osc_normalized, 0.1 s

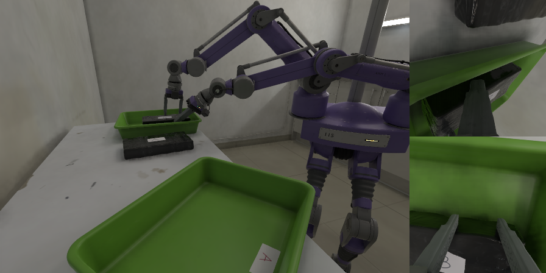R 175 -781 50, 6 -12 -99, -70 71 -13, 61. L 261 -691 62, 19 -75 -63, 75 -30 58, 0. Camera 1001 -160 313, -83 -44 -34, -47 89 -1

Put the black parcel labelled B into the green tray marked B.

[-0.012, -0.007, 0.004, 0.000, 0.000, 0.000, -0.51, 0.012, 0.009, 0.000, 0.007, 0.004, 0.005, 1.00]
